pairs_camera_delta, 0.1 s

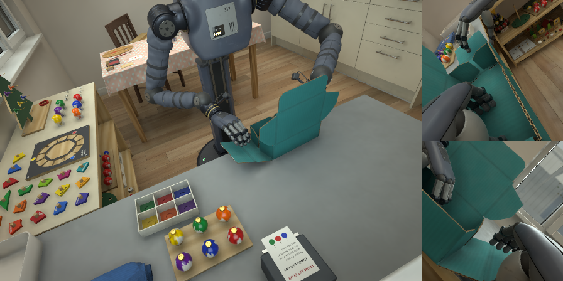R 110 2 890, 44 88 17, 45 -5 -89, 65, tips 16 5 125, 21 85 126, 4 85 125, -12 86 121, -28 88 109. L 323 -42 937, 17 75 64, 86 -44 28, 50, tips 15 -14 125, 21 -80 126, 4 -79 125, -13 -80 121, -28 -82 109. Base. Camera 1410, -17 -74 -65

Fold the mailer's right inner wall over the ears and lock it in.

R: position x=+5 y=-29 z=-27 rotation rx=+4.1 ry=-14.5 rz=-2.3 grip=-3 thumb thumb_x=-1 thumb_y=+4 thumb_z=+0 index index_x=+0 index_y=+0 index_z=+0 middle middle_x=+0 middle_y=-1 middle_z=+0 ring ring_x=+0 ring_y=+0 ring_z=+0 little little_x=+0 little_y=-1 little_z=-1 | L: position x=+3 y=+8 z=+9 rotation rx=+0.1 ry=-0.4 rz=+0.8 grip=-2 thumb thumb_x=-1 thumb_y=-2 thumb_z=+0 index index_x=+0 index_y=+0 index_z=+1 middle middle_x=+0 middle_y=+1 middle_z=+0 ring ring_x=+0 ring_y=+0 ring_z=+0 | base forward=+0 left=+0 turn_left=+0.0
